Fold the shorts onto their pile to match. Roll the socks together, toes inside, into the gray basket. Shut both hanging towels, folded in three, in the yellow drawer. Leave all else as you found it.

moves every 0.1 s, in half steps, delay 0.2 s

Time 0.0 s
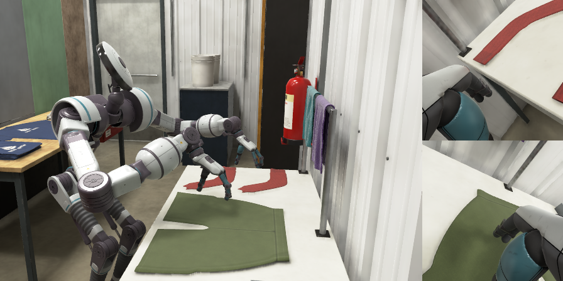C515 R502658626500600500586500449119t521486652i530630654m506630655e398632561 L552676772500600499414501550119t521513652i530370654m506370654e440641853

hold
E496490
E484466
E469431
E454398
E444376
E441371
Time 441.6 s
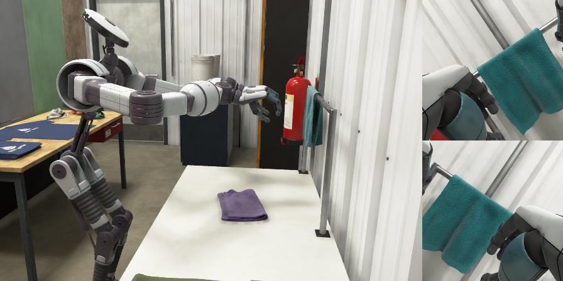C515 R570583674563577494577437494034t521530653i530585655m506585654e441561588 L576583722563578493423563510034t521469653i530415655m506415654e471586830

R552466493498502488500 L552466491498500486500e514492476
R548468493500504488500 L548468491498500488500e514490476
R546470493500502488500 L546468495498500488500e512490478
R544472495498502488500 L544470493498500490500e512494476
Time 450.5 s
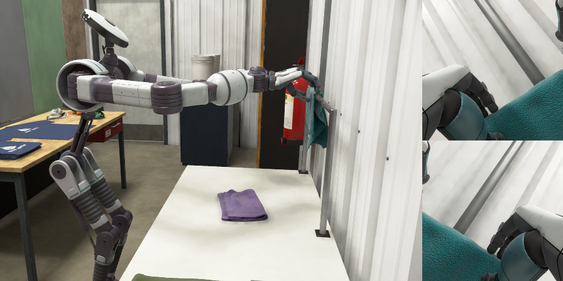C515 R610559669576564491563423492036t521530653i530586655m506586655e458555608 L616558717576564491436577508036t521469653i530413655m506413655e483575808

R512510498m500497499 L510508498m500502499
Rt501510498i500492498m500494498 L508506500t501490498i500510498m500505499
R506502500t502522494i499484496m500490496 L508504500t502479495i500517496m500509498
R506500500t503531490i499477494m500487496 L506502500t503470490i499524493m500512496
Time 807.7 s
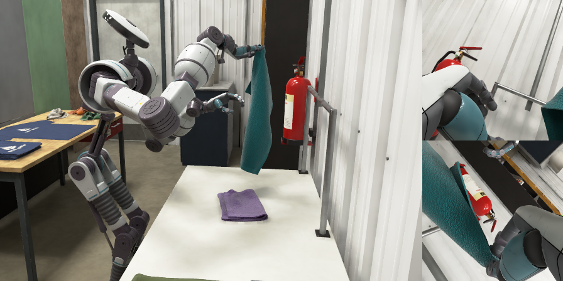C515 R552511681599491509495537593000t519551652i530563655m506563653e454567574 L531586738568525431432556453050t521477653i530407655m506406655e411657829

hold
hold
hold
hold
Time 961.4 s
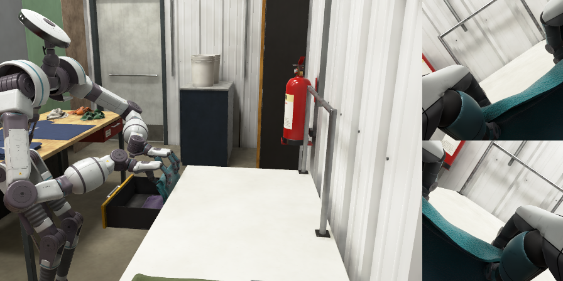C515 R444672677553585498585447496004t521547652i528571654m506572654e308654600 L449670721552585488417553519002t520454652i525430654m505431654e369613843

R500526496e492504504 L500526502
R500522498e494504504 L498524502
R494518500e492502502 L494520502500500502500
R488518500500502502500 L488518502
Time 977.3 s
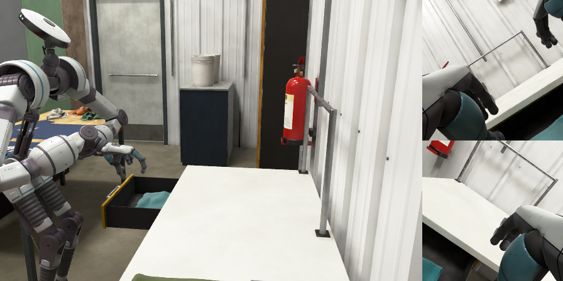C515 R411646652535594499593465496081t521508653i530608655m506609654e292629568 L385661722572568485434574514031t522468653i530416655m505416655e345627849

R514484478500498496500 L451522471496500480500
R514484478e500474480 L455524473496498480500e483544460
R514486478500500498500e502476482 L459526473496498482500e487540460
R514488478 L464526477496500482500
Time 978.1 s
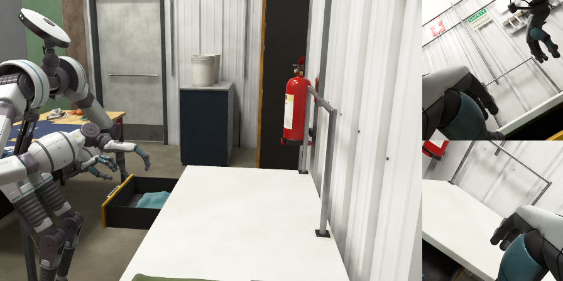C515 R417640643538593498593462496081t521508653i530608655m506609654e293621562 L369670711588544482457590508031t522468653i530416655m505416655e337644834

R510492484 L486546490496500482500e479526474
R510492486500500498500 L488546492496500484500e466526479
R510492488 L488544494498500486500e466524481
R508492490500500498500 L492538496498500488500e474518483
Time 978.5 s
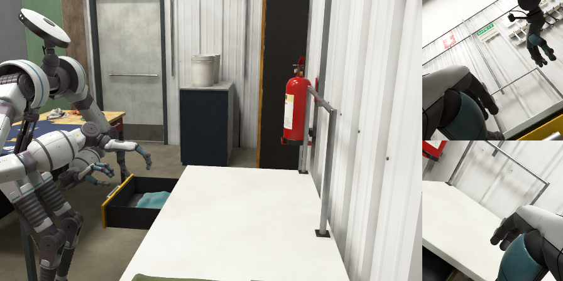C515 R419638640539592499592461496081t521508653i530608655m506609654e293618560 L366678709593532481469595506031t522468653i530416655m505416655e333650828

R508492490 L498534498498500488500e478514486
R508494490500500498500 L500530500498500490500e476512488
R508496490 L500528500498500492500e478512490
R506496492500500498500 L500522500498500494500e486510490
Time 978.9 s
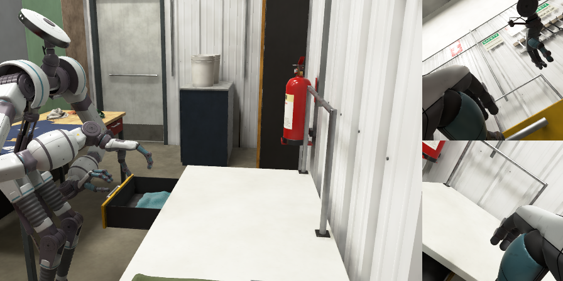C515 R421637638540592499592460496081t521508653i530608655m506609654e293617559 L365685708596523481478597504031t522468653i530416655m505416655e327654825

R506496492 L502520500498500494500e492508488
R504496494 L504518500500500494500e492508490
R504498496 L506518500500500494500e486508492
R502500498 L510512498e484506496
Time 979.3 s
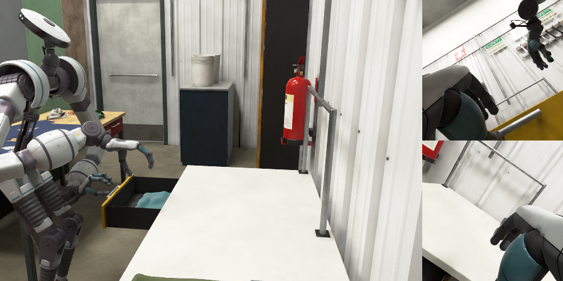C515 R423636636541591499591459496081t521508653i530608655m506609654e293615558 L365689708597517481483598503031t522468653i530416655m505416655e324656822

L520504498498500498500e488504498
L526504497498500498500e498502496
L530504497500500496500
L530502497500500496500
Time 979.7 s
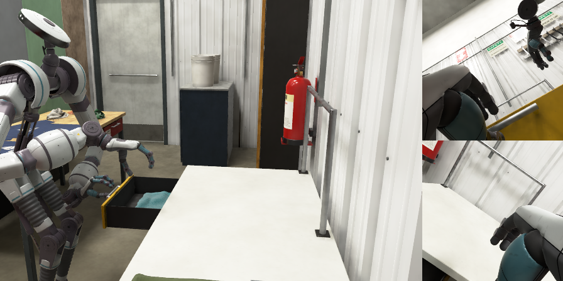C515 R423636635541591499591459496081t521508653i530608655m506609654e293615558 L368691708597515481485599502031t522468653i530416655m505416655e322657821

L524502496
L514502498500500498500
hold
L500500500500500500500
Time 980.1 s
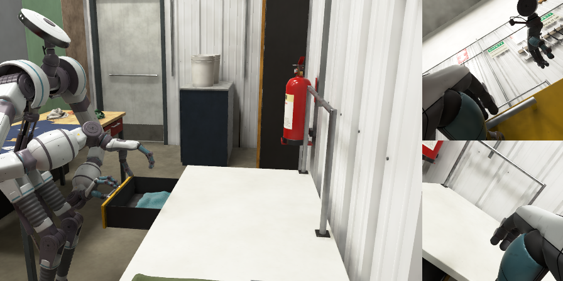C515 R423636635540591499591459496081t521508653i530608655m506609654e293615558 L373692707597513481488599502031t522468653i530416655m505416655e323657820

hold
hold
Lt500497500i500505500m500504500
Lt500495500i500507500m500506500
Li500507500m500501500
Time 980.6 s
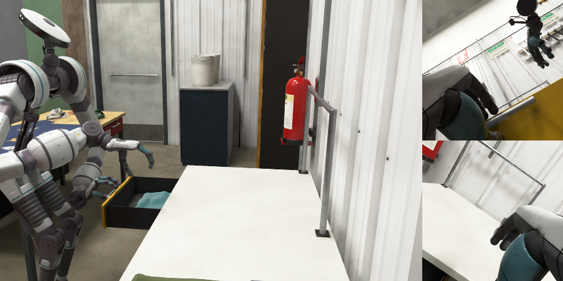C515 R423636635541591499591459496081t521508653i530608655m506609654e293615558 L373692707597512481488599502031t522468653i530416655m505416655e324657820

Lt499496500i500507499
Lt499496500i500507500
Lt500496500i500506500
Lt500496500i500506500
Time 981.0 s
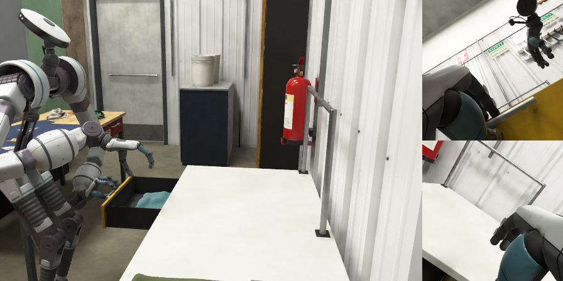C515 R423636635541591499591459496081t521508653i530608655m506609654e293615558 L373692707597512481488599502022t522463653i530425655m505416655e324657820

Lt500496500i500507499
Lt500496500
Lt500501500i500502500m500502499
Lt501489496i500506497m501506498
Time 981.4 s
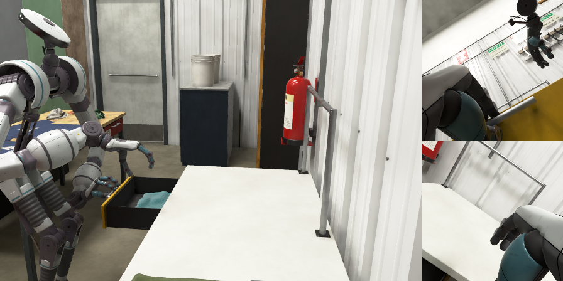C515 R423636635541591499591459496081t521508653i530608655m506609654e293615558 L373692707597512481488599502013t521458653i530433655m505416655e324657820

Lt502477491i499514493m501510496
Lt504468487i499519491m501513495
Lt503470487i499516492m500514495
L498500500t503471488
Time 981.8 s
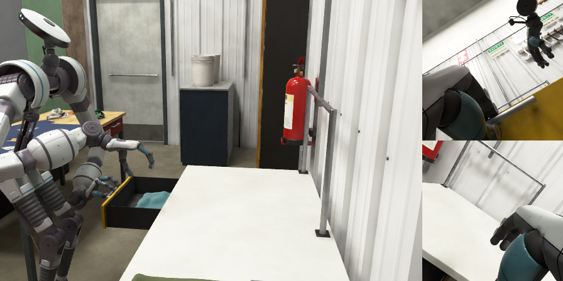C515 R423636635541591499591459496081t521508653i530608655m506609654e293615558 L374692707597512481488599502007t522455652i529438653m506416655e324657820

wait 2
L500500502
L504500500
L508500500
L514500500
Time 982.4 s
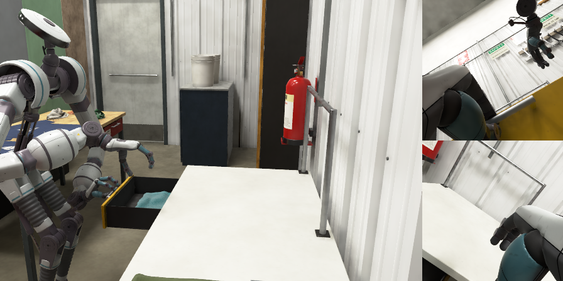C515 R423636635541591499591459496081t521508653i530608655m506609654e293615558 L374692707598511481489599503006t521455652i526439652m505416655e324658819

L520500498
L524500498
L526500499
L528500499
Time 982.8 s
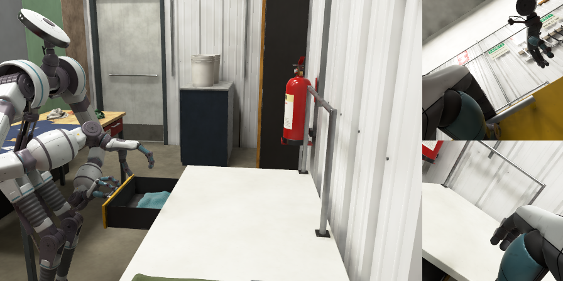C515 R423636635541591499591459496081t521508653i530608655m506609654e293615558 L375692707598511481490599503006t521454652i526439652m505416655e324658819

L530500499
L532500497
L534500497
L538500497
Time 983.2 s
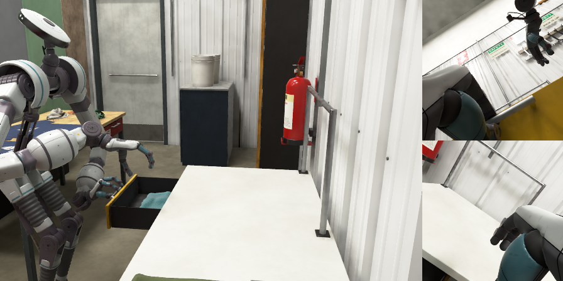C515 R423636635541591499591459496081t521508653i530608655m506609654e293615558 L380692706598511481490599503006t521454652i526439652m505416655e326657818

L540500497
L542500497e524494496
L542500497
L544500495
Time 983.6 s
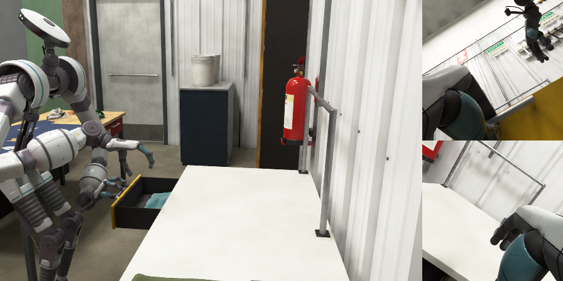C515 R423636635541591499591459496081t521508653i530608655m506609654e293615558 L386692705598511481490599503006t521454652i526439652m505416655e329657817

L546500495t503472488m501515494
L548500495
L550500495
L550500495
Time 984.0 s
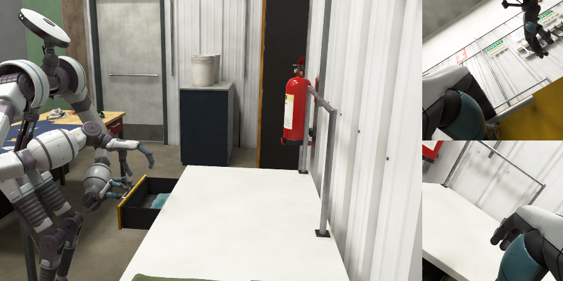C515 R423636636541591499591459496081t521508653i530608655m506609654e293615558 L394692705598511481490599503006t521454652i526439652m505416655e333657816

L552500495498502502500
L552500495
L552500495e528494493
L552500495500500504500e528494493
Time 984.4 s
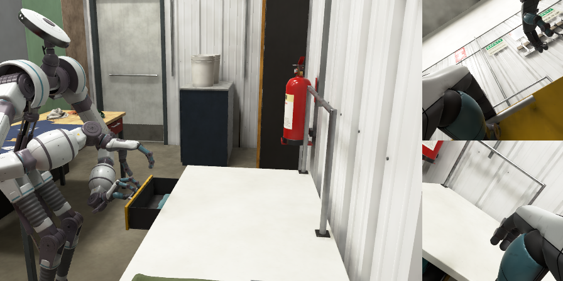C515 R423636635541591499591459496081t521508653i530608655m506609654e293615558 L403692703598510481490599502006t521454652i526439652m506416654e337656814

L554500493
L554500493
L554500495
L552502495t502472488
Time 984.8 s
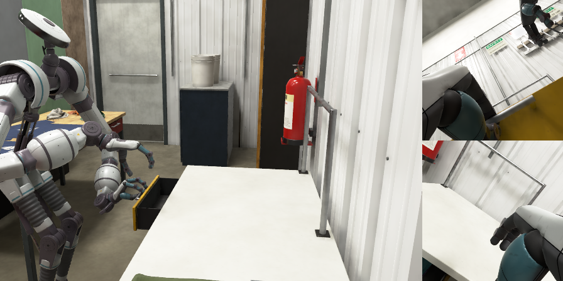C515 R423636635541591499591459496081t521508653i530608655m506609654e293615558 L411692702598509481491600502005t521454652i526439652m506416654e342656811

L550502495
L550502495
L550500495
L550500495
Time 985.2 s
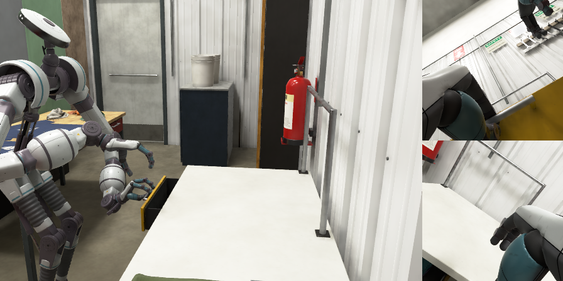C515 R423636635541591499591459496081t521508653i530608655m506609654e293615558 L422692701598509481491600502005t521454652i526439652m506416654e345655809

L546502495e524492490
L546502495
L544502495
L542502495
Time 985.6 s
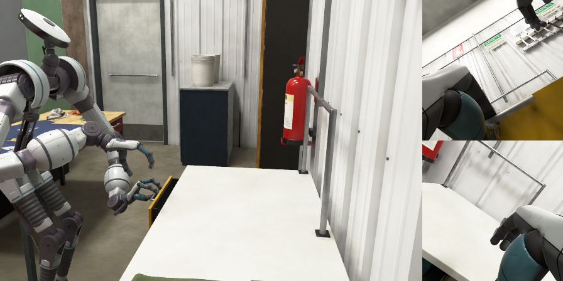C515 R423636635541591499591459496081t521508653i530608655m506609654e293615558 L431692700598509481491600502005t521454652i526439652m506416654e349655806

L540502497
L538502497
L536502497
R502500500 L534502497
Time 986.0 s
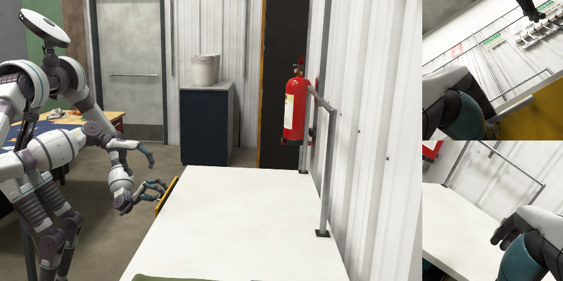C515 R423636636541591499591459496081t521508653i530608655m506609654e293615558 L439692699598509481491600502005t521454652i526439652m506416654e353654803

L532502497
L530502497
L528502497500502502500t501473488i503515493m500516494
L524502498
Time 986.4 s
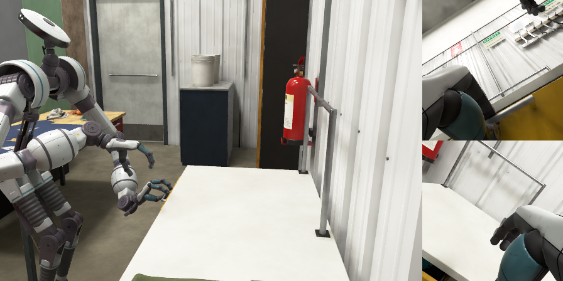C515 R423636636541591499591459496081t521508653i530608655m506609654e293615558 L445692698598509481491600502005t521454652i526439652m506416654e355654801

L520502498t501473489i501513494
L518500498i499510496
L516500498
L514500500i501513494
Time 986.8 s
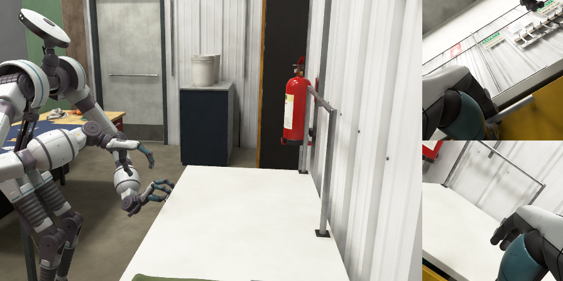C515 R423636635541591499591459496081t521508653i530608655m506609654e293615558 L449692698598508481492600503005t520453651i530439652m505416654e357653799

Li500512495
Lt502473489i499510495
Li498509496
hold
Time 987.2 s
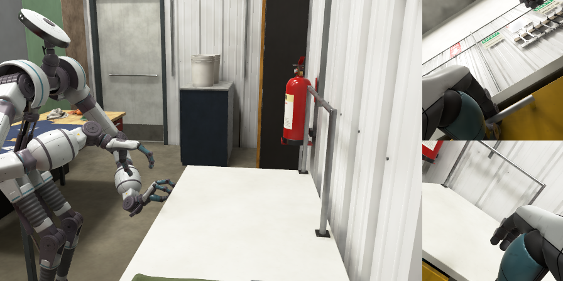C515 R423636635541591499591459496081t521508653i530608655m506609654e293615558 L451692697598508481492600503005t520453651i531439653m505416654e358653798

Li499510495
Lt501486495i500506497m500508497
Lt500501500i501500500m500501500
Lm500499500
L502500500498498504500i500499500
Lt500500499m500498501
L500502500t500501500i500498500
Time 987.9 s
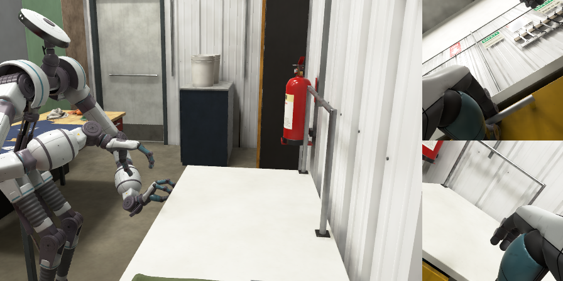C515 R423636635541591499591459496081t521508653i530608655m506609654e293615558 L451692697598509481491600502008t520455652i531438653m505416654e358653798

Lt500505500i500494500m500494500
L498502500500498502500t501509501i500489501m500493500
L496500500i500486501m501494500
L492502500500496500500t501505501i500488501m501500500
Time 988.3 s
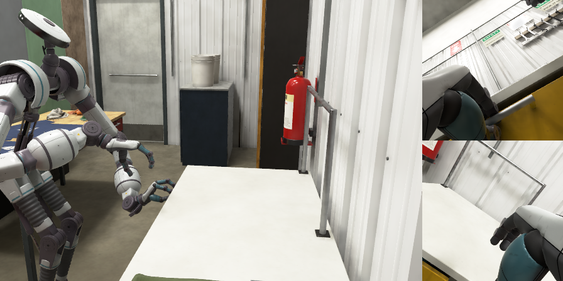C515 R423636635541591499591459496081t521508653i530608655m506609654e293615558 L451692697598510482490600502012t520457652i530435653m505413654e357653798

L490502502500496498500m501503500
L488502500500496496500i499497501
L490502502500496498500m500503501
Lm500503500
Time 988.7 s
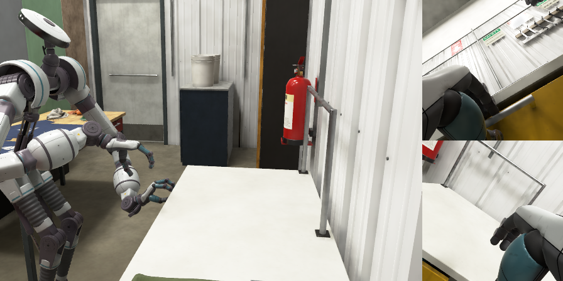C515 R423636635541591499591459496081t521508653i530608655m506609654e293615558 L449692698598510484490599501029t521465653i530420654m506410654e356654797

Lm500503500
Lm500503500
Lm500503500
Li500502500m500501500
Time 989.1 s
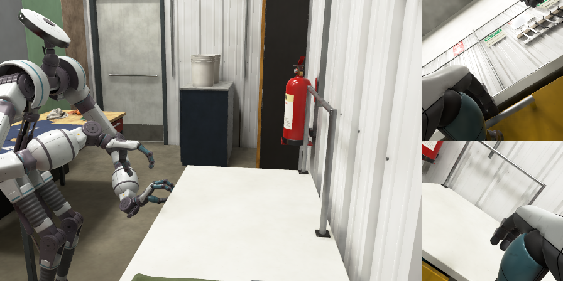C515 R423636635541591499591459496081t521508653i530608655m506609654e293615558 L448693698599509486491600501028t521465653i529419655m506413654e355655797

Lt501497501i500505500m500504500
Li500505500m500505500
Lt500496500i500506500m500505500
Lt500495500i500506500m500505500
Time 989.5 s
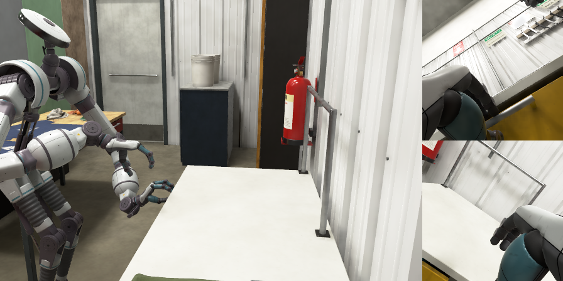C515 R423636635541591499591459496081t521508653i530608655m506609654e293615558 L448693698599509486491600501025t521465653i529421655m506416655e355655797

Lt500495500i500506500m500505500
Lt500495500i500506500m500505500
Lt500495500i500501500m500505500
Lt500495500m500505500
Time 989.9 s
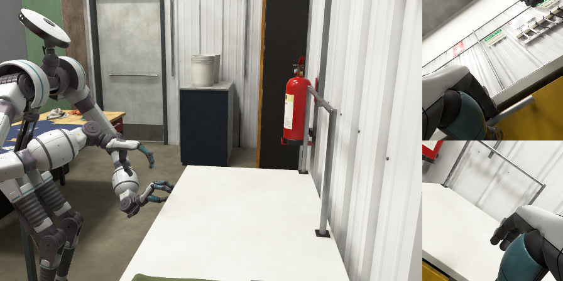C515 R423636635541591499591459496081t521508653i530608655m506609654e293615558 L448693698599509486491600501013t521459654i529428655m506423655e355655797

Lt500499500m500505500
Lt500498499i500503499m500501499
Lt501487496i500511497m500504498
Lt503474490i500519493m500507496
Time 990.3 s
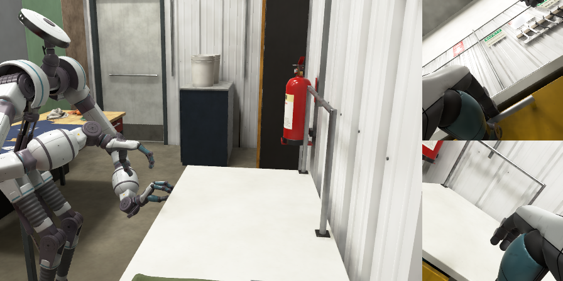C515 R423636635541591499591459496081t521508653i530608655m506609654e293615558 L448693698599509486491600501006t522456654i530428655m506429655e355655797

Lt504466485i499524489m500511494
hold
Lm501510495
Lt504469486i500522490m501510496
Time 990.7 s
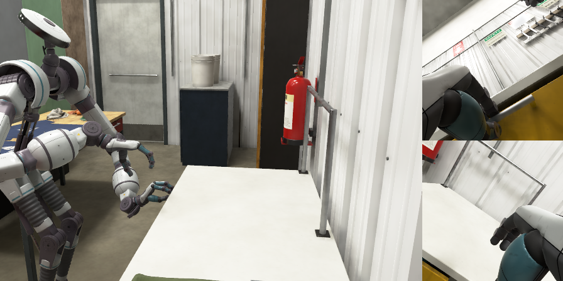C515 R423636635540591499591460496081t521508653i530608655m506609654e293615558 L448693698599509486491600501001t522452653i529432655m506430653e355655797

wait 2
L500498500
L504498500
L508496498e510496496
L512494498m500502499e512494494
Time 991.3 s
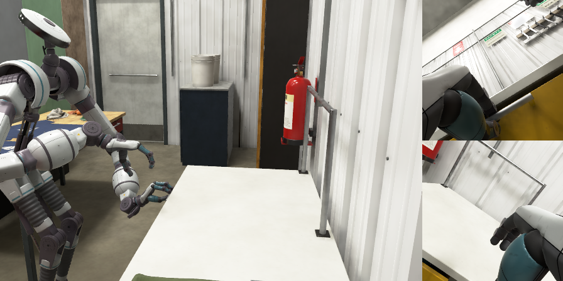C515 R423636635540591499591460496081t521508653i530608655m506609654e293615558 L449693698599509486491600501000t522449651i528434653m506435652e355655796

L516494498e512496492
L518496496
L516496496
L514496498
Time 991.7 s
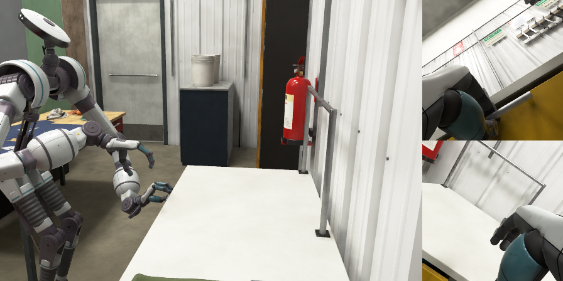C515 R423635635541591499591459496081t521508653i530608655m506609654e293615558 L450693698599509486491600501000t521448651i528436653m506437651e357654795

L514496498
L512496498
L510496498
hold
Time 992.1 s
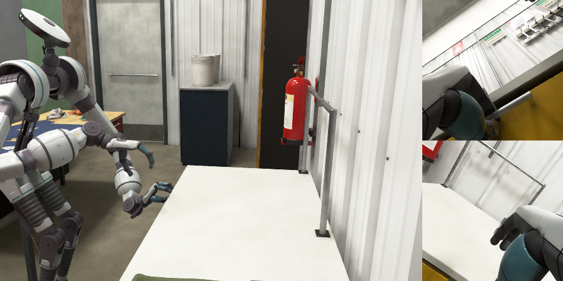C515 R423636635541591499591459496081t521508653i530608655m506609654e293615558 L453693697599509485491600501000t521448651i528435653m506437651e358654794

hold
hold
hold
L502496498
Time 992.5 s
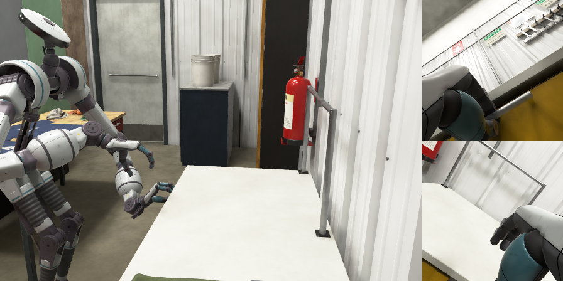C515 R423636635540591499591459496081t521508653i530608655m506609654e293615558 L454693697599509486491600501000t521448651i528435653m506437651e358654794

L504496498m500501500
L506496498
L506496498500500500500
Lm500503498
hold
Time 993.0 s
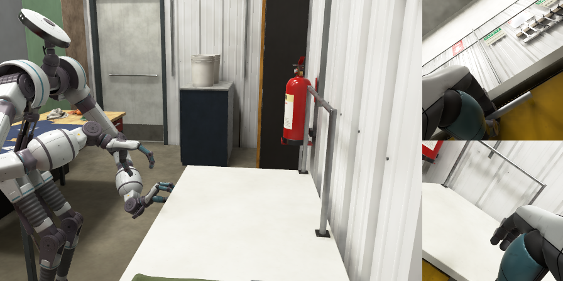C515 R423636636540591499591460496081t521508653i530608655m506609654e293615558 L455693697599509486491600501000t521448651i528435653m506437652e359654793

hold
L500496500
L502496500
L504496500
L506496498t504473488
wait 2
L506496498m501503498
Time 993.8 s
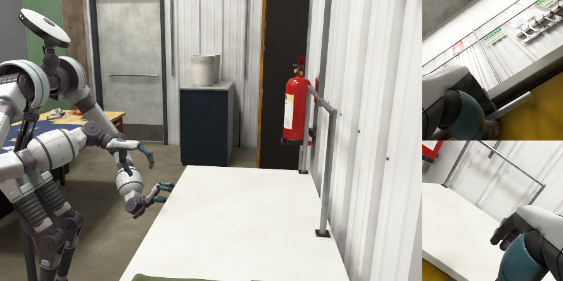C515 R423636636541591499591459496081t521508653i530608655m506609654e293615558 L455693697599509485492600501000t521448651i528436653m506438651e359654793

L508496498
L510496498
L512496498m500502499
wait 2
L508498498t502486495i501509497m500501500
L504498500t500499500i500500501m501500500
L500498500t500501500i500499500m500499500
L500498500
L500500500t500499499i500498500m500498500
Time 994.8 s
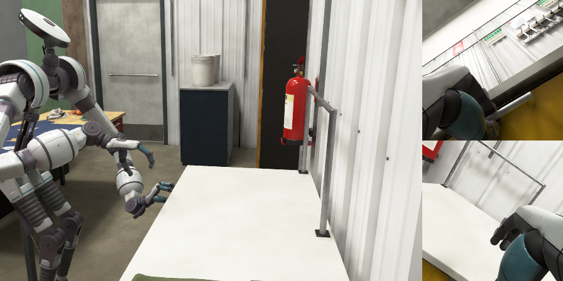C515 R423635636541591499591459496081t521508653i530608655m506609654e293615558 L455693697599508485492600501000t521450652i529436653m507438651e359654793

Li500498500m500498500
Lt501503499i499493500m500494500
L498500500t501510500i500486501m500488502
Lt501516501i501481501m499485503
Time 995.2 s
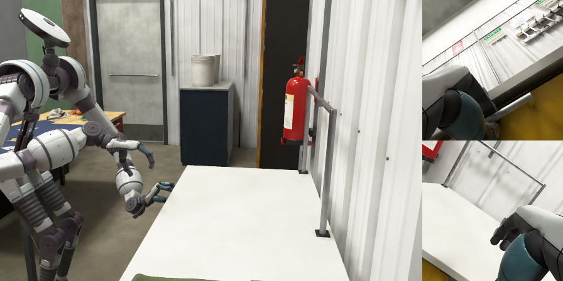C515 R423636635540591499591459496081t521508653i530608655m506609654e293615558 L455693697599509485491600501000t521452652i528434653m507435651e359654793

Lt500511502i501482502m499488503
Lt500505501i501493501m499488503
Li501498501m500487503
L502496502i501502500m500486503
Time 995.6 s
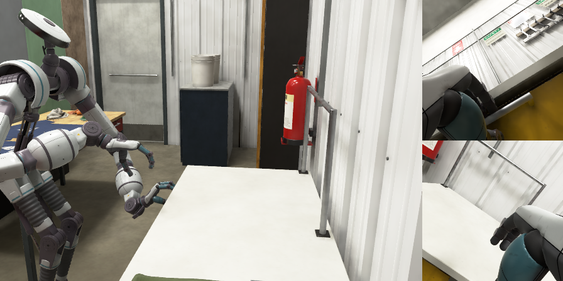C515 R423636635540591499591460496081t521508653i530608655m506609654e293615558 L455693697599509486491600501025t521466653i529415654m506426652e358654793

L498496502i500503500m500485504
L492494502i500503500m499485504
L484494502m499486504
L476498504
